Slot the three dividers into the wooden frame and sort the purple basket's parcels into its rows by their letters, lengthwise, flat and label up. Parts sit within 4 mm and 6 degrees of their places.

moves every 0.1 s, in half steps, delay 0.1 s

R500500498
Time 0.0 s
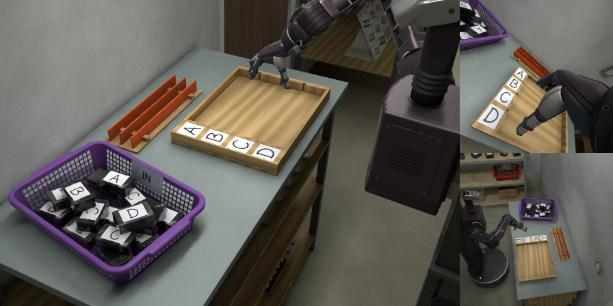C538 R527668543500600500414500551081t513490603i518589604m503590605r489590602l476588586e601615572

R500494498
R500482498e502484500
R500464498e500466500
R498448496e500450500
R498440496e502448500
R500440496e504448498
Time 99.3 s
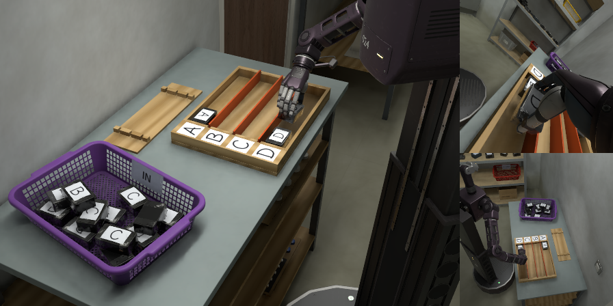C538 R549710575489597480456477413079t513491604i518583606m503583606r489583602l477579590e604628583

hold
hold
R496516496500500496500
R497534494503500494500
R495544493
R496540496
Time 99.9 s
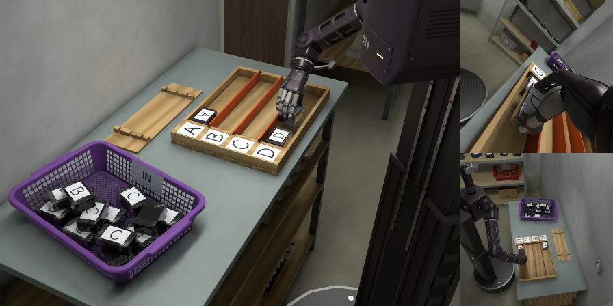C538 R548713575491598480455478413079t513491604i518583606m503583606r489583602l477579590e602630583

R498526496
hold
hold
hold
R498500498t500512503i500497501m500497500
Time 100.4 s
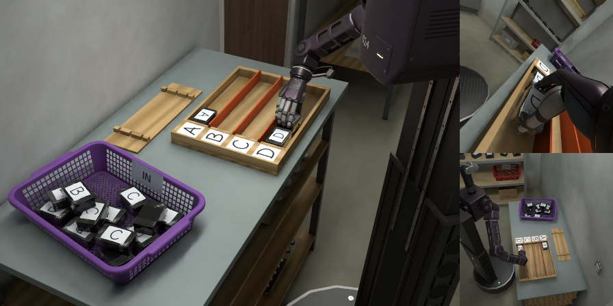C538 R548719575491598481455479413079t513491604i518583606m503583606r489583602l477579590e600634581

R496500496t500504501i500499500m500499500r500499500
R495500491t500499500i500501500m500501500r500501500l500501500
R493498489t500497499i500503499m500503500r500503500l500503499
R495496489t500496499i500506498m500505500r500505500l500505498
R497490492t500494496i500510495m500510497r500510497l499512493
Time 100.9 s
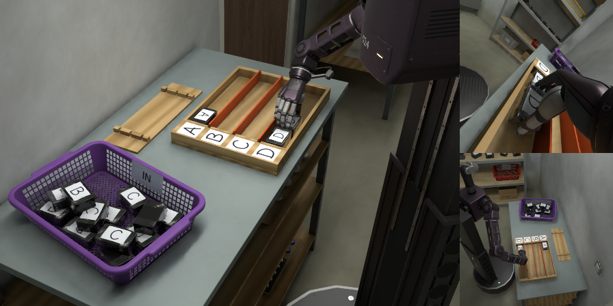C538 R547719574491598481455479413081t513489603i518584606m503585606r489585602l477581589e600634581

R493474491t500495497i500509496
R485458488502504500500t500498499m500506498r500506498l499508495
R461460474502514500500i500505497l500505496
R434472455502524498500t499501500e497488510
R406482434504534498500e477498512
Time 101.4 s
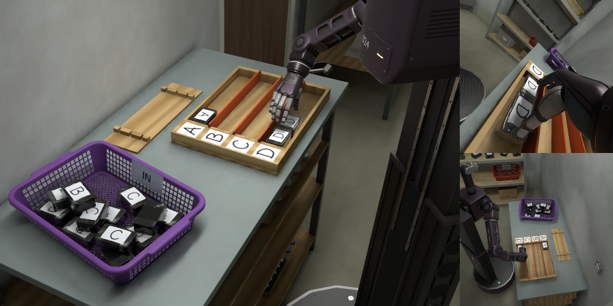C538 R543712570491598483450480415081t513484601i518590604m503595603r489595600l477591583e602630583

R389484424504540498500l499503498e460498518
R384484421504542498500i500504498e437494528
R391486426504540498500l499502498e405478542
R408488436504534498500l500499500e385464546
R431488447500526500500i500504498e417482525
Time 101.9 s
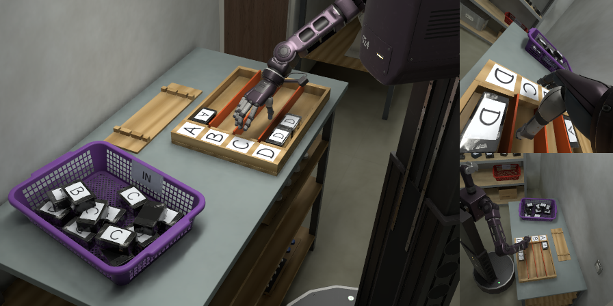C538 R517709553490599491425486436081t512485600i517591603m503595603r489595600l476593582e585626591

R446488454498520500500e479528488
R456490459498520500500e525568456
R458490461502520500500e530580443
R446492454504524498500
R422488434504536496500
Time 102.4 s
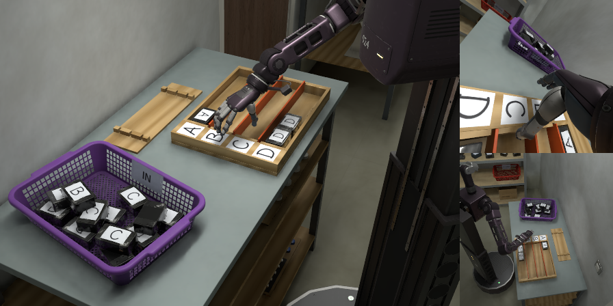C538 R506707545488599492416486447081t512485600i517591603m503595603r489595600l476592582e584635586

R400486413503548494500
R394482400503554494500
R396482395505554494500
R401482391503556492500e408562342
R403482387503556492500e391532372
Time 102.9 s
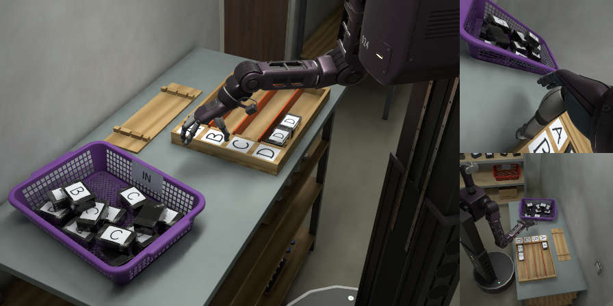C538 R484704525491600498402491482081t512485600i517591603m503595603r489595600l476592582e577662552

R405480388501558492500e378508401
R409480390503558494500e374490412
R415478393500556496500e382478397
R426480402500550496500e401468389
R446484422498538496500
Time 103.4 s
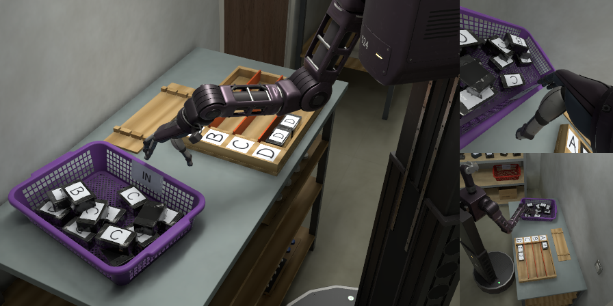C538 R463699499497600501404497528081t512485600i517592603m503595603r489595600l476592582e549665526

R465488448500526498500
R486494476500512500500
hold
hold
R502500500
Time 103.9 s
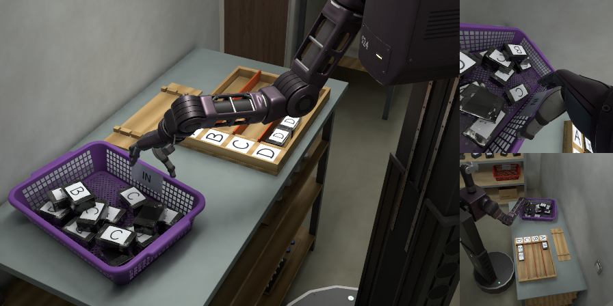C538 R456697490499600501409499542081t512485600i517592603m503595603r489595600l476592582e539659512

hold
B505507500
B513520501
B521533502
B525539502
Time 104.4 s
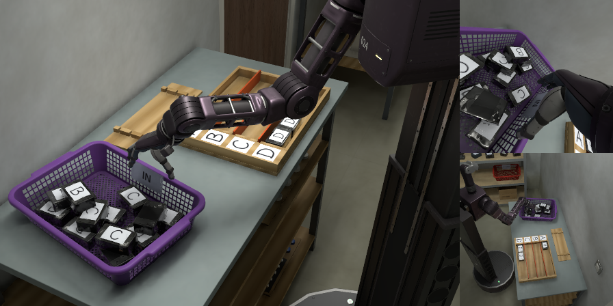C538 R454697484499600500409499542081t512485600i517592603m503595603r489595600l476592582e536659504

B524537502
B517527501
B509513501
B509509501
B518515501
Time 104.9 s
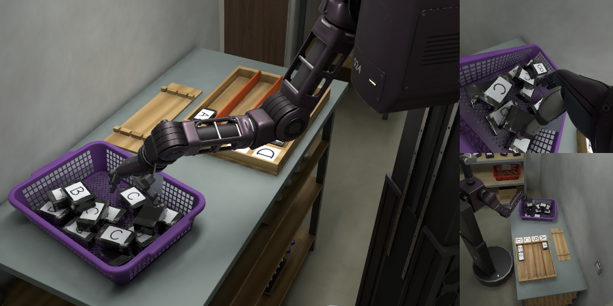C538 R449698467499600501409499541081t512485600i517592603m503595603r489595600l476592582e532660491

B528525502
B531529502
B527525502
B515514501
Ri500502499
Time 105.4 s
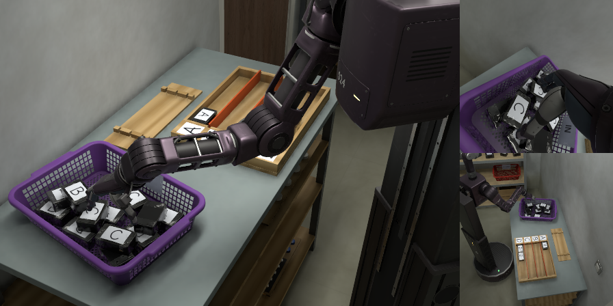C538 R438698451499600502409499541081t512485600i517593603m503595603r489595600l476592582e522659477

hold
hold
hold
hold
hold
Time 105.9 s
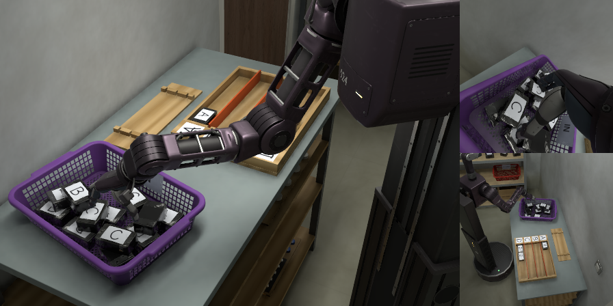C538 R440697454499600501409499541081t512485600i517593603m503595603r489595600l476592582e522660476

hold
hold
hold
Ri500501499
Ri500501499
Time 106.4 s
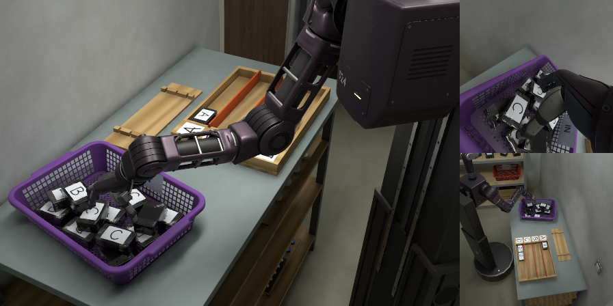C538 R439697453499600501409499541081t512485600i517593603m503595603r489595600l476592582e522660476

R502506496
R502526496i500503498
R503544494
R503552494
R503542494
